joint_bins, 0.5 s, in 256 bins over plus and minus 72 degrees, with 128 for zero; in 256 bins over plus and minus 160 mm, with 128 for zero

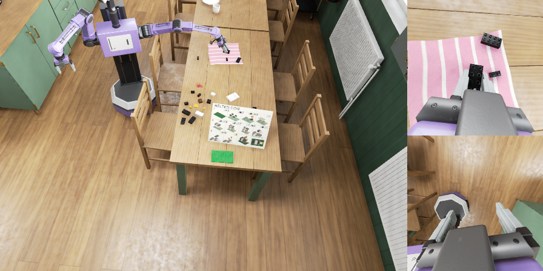R joints 164 -14 -43 105 47 -87 -22, 398 -430 959, 0 0 -100, 0 -100 0, 94. L joints 133 55 -66 44 62 -49 -24, 298 927 814, 30 49 -81, 85 -53 0, 30. Torso joints 552. Base. Camera 2152 92 2431, -52 19 -84, 28 96 4

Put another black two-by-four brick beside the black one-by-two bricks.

128 128 128 128 128 128 128 255 128 95 136 167 134 145 119 0 128 128 128 128
